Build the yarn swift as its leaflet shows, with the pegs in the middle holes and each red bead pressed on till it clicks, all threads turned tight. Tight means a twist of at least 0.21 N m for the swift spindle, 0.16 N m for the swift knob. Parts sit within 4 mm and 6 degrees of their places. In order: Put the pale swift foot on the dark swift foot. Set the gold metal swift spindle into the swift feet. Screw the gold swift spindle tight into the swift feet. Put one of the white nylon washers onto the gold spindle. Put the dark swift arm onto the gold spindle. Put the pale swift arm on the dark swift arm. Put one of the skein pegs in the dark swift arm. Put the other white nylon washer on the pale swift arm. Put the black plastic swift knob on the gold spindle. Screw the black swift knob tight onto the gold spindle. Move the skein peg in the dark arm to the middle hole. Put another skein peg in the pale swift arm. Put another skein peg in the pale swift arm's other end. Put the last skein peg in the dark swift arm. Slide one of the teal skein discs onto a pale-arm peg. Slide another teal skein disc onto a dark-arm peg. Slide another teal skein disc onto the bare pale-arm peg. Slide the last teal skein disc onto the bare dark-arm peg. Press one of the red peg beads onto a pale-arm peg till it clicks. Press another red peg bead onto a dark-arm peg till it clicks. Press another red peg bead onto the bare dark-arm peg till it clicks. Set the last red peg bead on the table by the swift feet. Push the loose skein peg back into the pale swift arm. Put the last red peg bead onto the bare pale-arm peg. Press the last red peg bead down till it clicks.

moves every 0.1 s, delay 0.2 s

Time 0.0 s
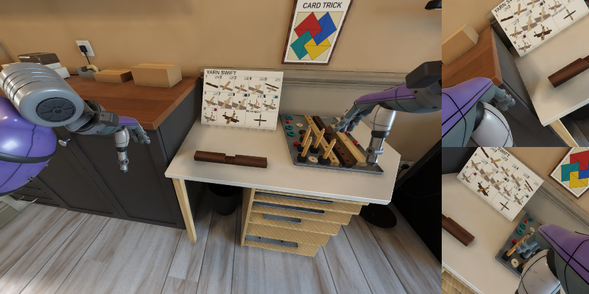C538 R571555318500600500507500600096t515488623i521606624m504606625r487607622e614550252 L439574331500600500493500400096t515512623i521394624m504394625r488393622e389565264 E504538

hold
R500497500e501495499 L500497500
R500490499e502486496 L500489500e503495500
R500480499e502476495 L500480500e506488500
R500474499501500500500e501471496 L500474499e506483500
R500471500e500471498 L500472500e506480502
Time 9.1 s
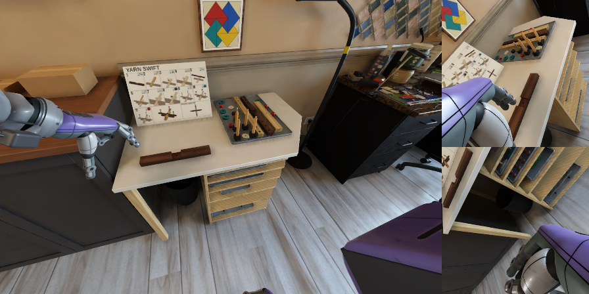C543 R505629247402514490502566575004t515537624i521556626m504557626r488557622e607568200 L435575313494600499454497411096t515512623i524395624m506394625r490460566e383546234 E481544

L507505499500509497500e499479499
L503504499501506497500e499482497
L501503499501504497500e498487495
L500501500500503498500
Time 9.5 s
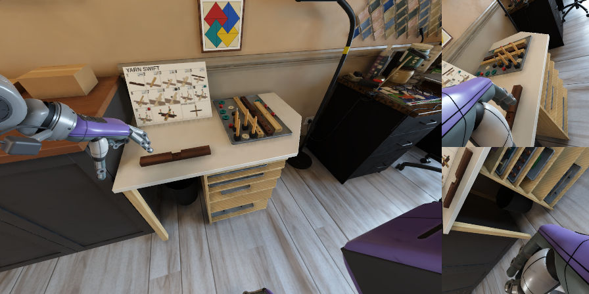C543 R505630247402514490502566575004t515537624i521556626m504557626r488557622e607569200 L440577312497600499438498422096t515512623i524395624m506394625r490460566e383536235 E481544

Le500495500
hold
hold
hold
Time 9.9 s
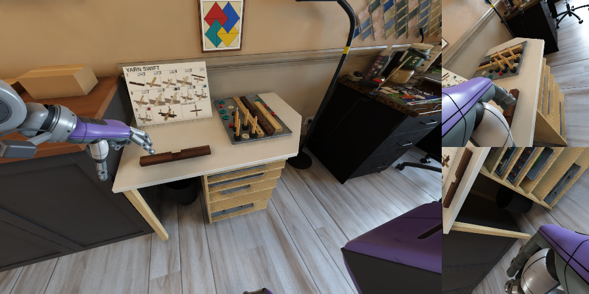C543 R505629247402514490502566575004t515537624i521556626m504557626r488557622e607568200 L440578312500600500434500425096t515512623i524395624m506394625r490460566e382532234 E481544

B502499498
B508496493
R500500500 B516491485
L500501502500500500500 B525486476
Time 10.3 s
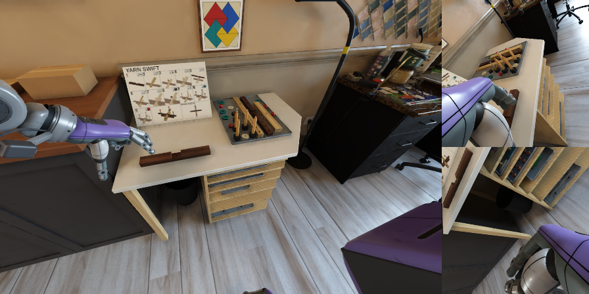C543 R505630247402514490502566575004t515537624i521556626m504557626r488557622e607569201 L440578312500600500434500425096t515512623i524395624m506394625r490460566e382532234 E481544

B534481468
B541477461
B547473456
B552469450
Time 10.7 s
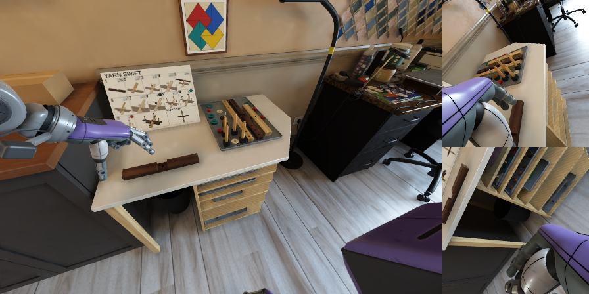C543 R505629247402514490502566575004t515537624i521556626m504557626r488557622e606568199 L440578312500600500434500425096t515512623i524395624m506394625r490460566e382532230 E481544

B558466445
B560464442
B562463440
B562463439
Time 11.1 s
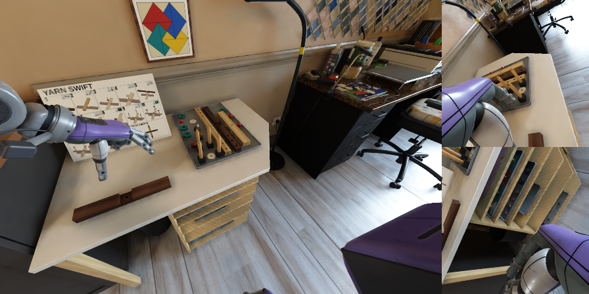C543 R505629246402514490502566575004t515537624i521556626m504557626r488557622e606568199 L440578312500600500434500425096t515512623i524395624m506394625r490460566e381532227 E481544

B562463440
B560464442
B557467446
B552470450
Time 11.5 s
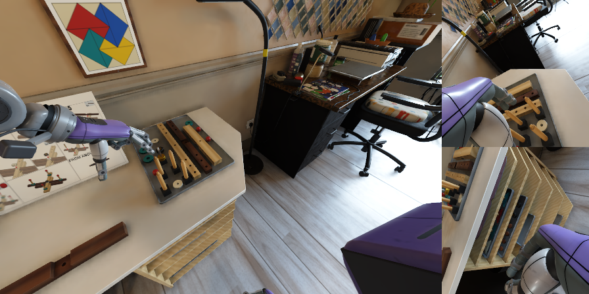C543 R505629246402515490502566575004t515537624i521556626m504557626r488557622e606568198 L440578312500600500434500425096t515512623i524395624m506394625r490460566e381532227 E481544

B546473455
B541476461
B534481468
B525486476
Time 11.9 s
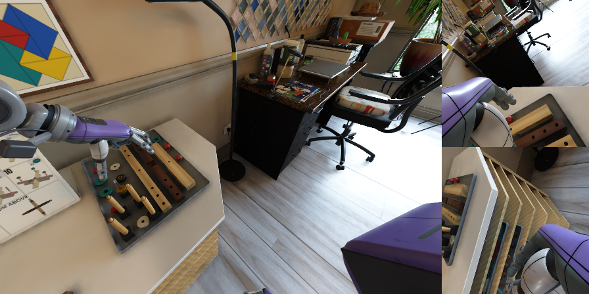C543 R505629246402514490502566575004t515537624i521556626m504557626r488557622e606568199 L440578312500600500434500425096t515512623i524395624m506394625r490460566e382531229 E481544

B516491484
B508496493
hold
hold
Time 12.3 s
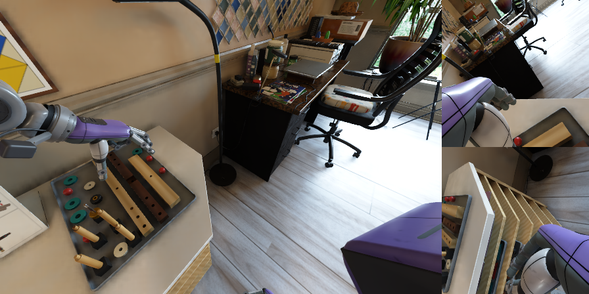C544 R505629246402514490502566575004t515537624i521556626m504557626r488557622e606568200 L440578312500600500434500425096t515512623i524395624m506394625r490460566e382531232 E481544

hold
hold
hold
hold
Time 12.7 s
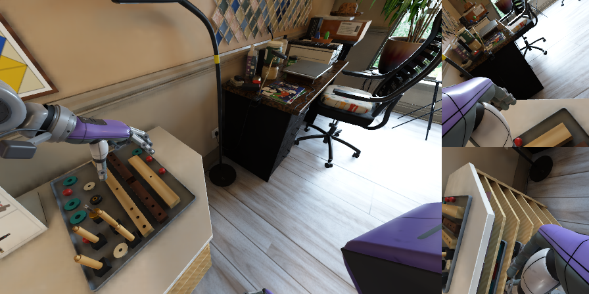C543 R505629246402514490502566575004t515537624i521556626m504557626r488557622e607568200 L440578312500600500434500425096t515512623i524395624m506394625r490460566e382532234 E481544

hold
E511501
E534502
E566504
E599506
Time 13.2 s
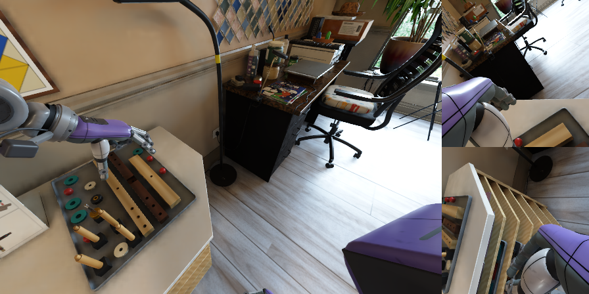C544 R506629246401514492503566575004t515537624i521556626m504557626r488557622e606568198 L442578313500600500433500426096t515512623i524395624m506394625r490460566e382532236 E482544

E627508
E648509
E660510
E660509
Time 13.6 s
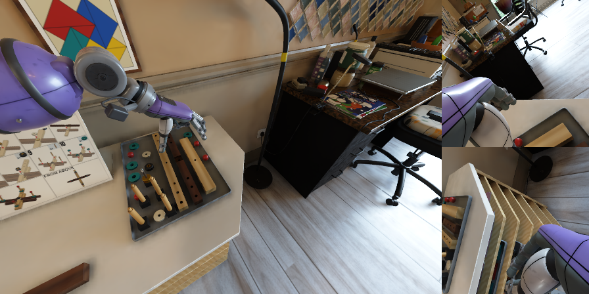C545 R512629242406514531533566568004t515537624i521556626m504557626r488557622e586568158 L480577328500600500409500458096t515512623i524395624m506394625r490460566e395531281 E505545

E649509
E628507
E598506
E563504
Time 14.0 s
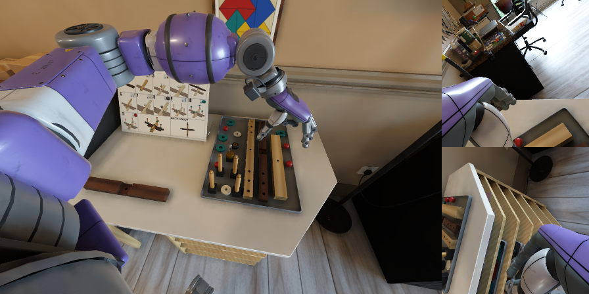C547 R518628231445514582567566533004t515537624i521556626m504557626r488557622e525567119 L545577319500600500403500523096t515512623i524395624m506394625r490460566e448530333 E543547

hold
hold
hold
hold
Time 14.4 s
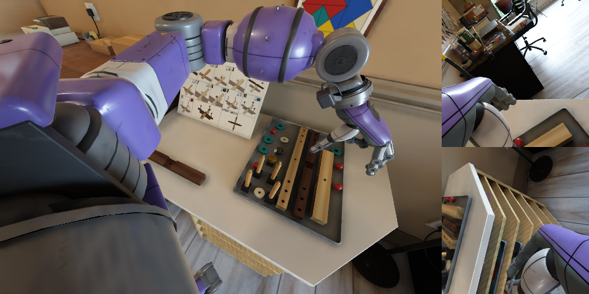C548 R518628225469514594574566514004t515537624i521556626m504557626r488557622e494567117 L568576303500600500413500548096t515512623i524395624m506394625r490460566e479530343 E558548

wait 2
L503504503t500499500i500503501m500501500
L507509506t500494501i500510501m500507500
L514517511t500488501i500515501m500512500
L520524515t500486501i500512500m500512500
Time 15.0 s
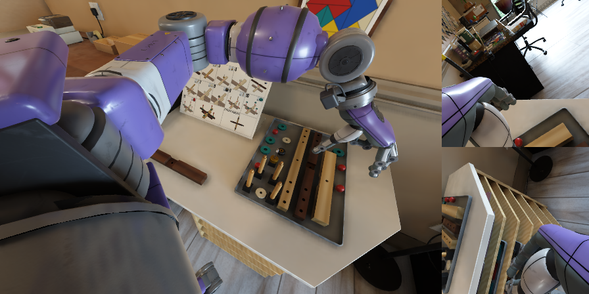C548 R518628225470514594574566513004t515537624i521556626m504557626r488557622e493567117 L569577302500600500413500549096t515512623i524395624m506394625r490460566e480530343 E559548

L524531519t500488500i500511500m500512500
L526535521t500488500i500511500m500512500
L527537521t500487500i500511500m500512500
L526537521500501499500t500494500i500504500m500506500e524518491
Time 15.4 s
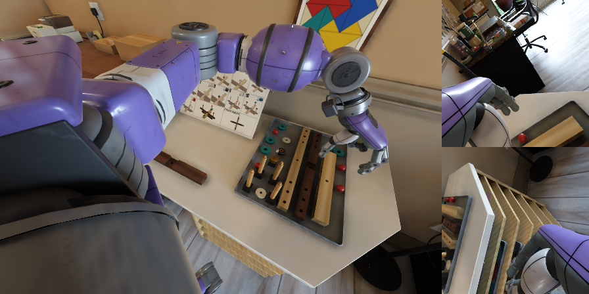C548 R518628225470514594574566513004t515537624i521556626m504557626r488557622e493567117 L576586308500600500413500549073t515497624i524411625m506408625r490460566e486535342 E559548

L525537520t500496500i500503500m500505500e523517490
L524538519t500501500m500501500
L521537516t500493499i499505499m500504499r500500499
L517533514t500499500i500501500m500502500r500500499
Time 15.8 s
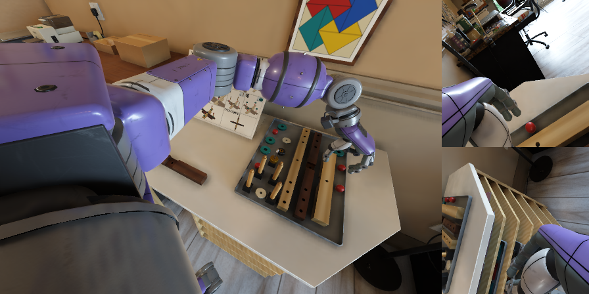C548 R518628225470514594574566513004t515537624i521556626m504557626r488557622e493567117 L587601317500600499414500550053t515487624i524420626m506418625r490460566e495542338 E559548

L511524509t500495500i500502500m500503500
L506515505t500501500i500498500m500500501r500500501
L503507502r500500501
L501503501501500500500
